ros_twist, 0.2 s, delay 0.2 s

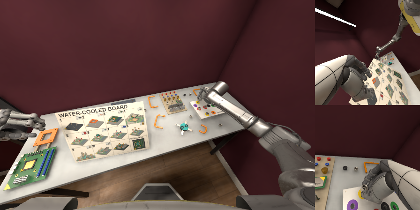R 743 -343 873, 9 24 -97, 94 -34 0, 10, tips 16 34 134, 26 63 136, 7 59 134, -11 47 60. L 329 448 1109, 23 -44 -87, -49 72 -49, 29, tips 15 -28 134, 26 -73 135, 7 -74 135, -11 -44 71. Base. Camera 133 0 1457, 68 -1 -73, -1 -100 0

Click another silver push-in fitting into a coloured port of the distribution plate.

right_twist: {linear: {x: 0.003, y: -0.016, z: -0.038}, angular: {x: -0.07, y: -0.14, z: 0.00}}
right_gripper: {position: 0.000}
right_thumb: {thumb_x: 0.000, thumb_y: 0.000, thumb_z: 0.000}
right_index: {index_x: 0.000, index_y: 0.000, index_z: 0.000}
right_middle: {middle_x: 0.000, middle_y: 0.000, middle_z: 0.000}
right_ring: {ring_x: 0.000, ring_y: 0.000, ring_z: 0.000}
left_twist: {linear: {x: 0.000, y: 0.000, z: 0.000}, angular: {x: 0.00, y: 0.00, z: 0.00}}
left_gripper: {position: 0.029}
left_thumb: {thumb_x: 0.000, thumb_y: 0.000, thumb_z: 0.000}
left_index: {index_x: 0.000, index_y: 0.000, index_z: 0.000}
left_middle: {middle_x: 0.000, middle_y: 0.000, middle_z: 0.000}
left_ring: {ring_x: 0.000, ring_y: 0.000, ring_z: 0.000}
cmd_vel: {linear: {x: 0.000, y: 0.000}, angular: {z: 0.00}}
